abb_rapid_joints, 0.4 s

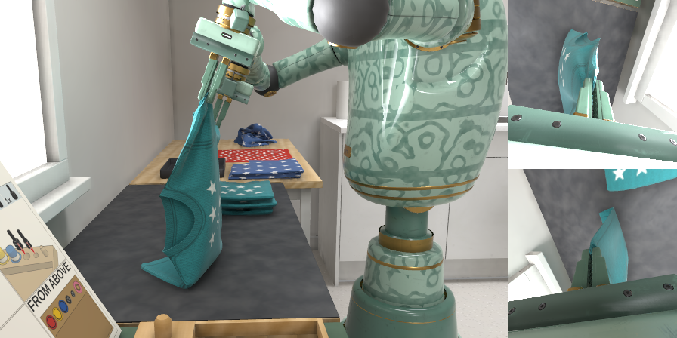R joints 67 28 -65 118 101 -134 33, 455 -101 1063, 37 0 -93, -93 -1 -37, 3. L joints 85 50 -68 123 115 -122 13, 458 212 1145, 37 1 -93, 92 -12 37, 4. Torso joints 402. Base. Camera 415 1065 1180, -5 -98 -20, -100 5 -1
T_ROB_R: MoveAbsJ [67.4,28.4,-64.9,117.7,100.7,-133.5,33.1], vmax, fine, tool0;
T_ROB_R: g_MoveTo 3.4;
T_ROB_L: MoveAbsJ [85.4,50.3,-68.1,122.7,114.5,-121.9,12.8], vmax, fine, tool0;
T_ROB_L: g_MoveTo 4.0;
Set_torso [402.3];
Set_base [0.0,0.0,0.0];

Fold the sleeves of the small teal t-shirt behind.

T_ROB_R: MoveAbsJ [61.6,29.9,-68.1,121.7,98.4,-131.5,35.7], vmax, fine, tool0;
T_ROB_R: g_MoveTo 0.2;
T_ROB_L: MoveAbsJ [80.6,53.3,-70.5,129.0,113.6,-119.6,14.3], vmax, fine, tool0;
T_ROB_L: g_MoveTo 0.7;
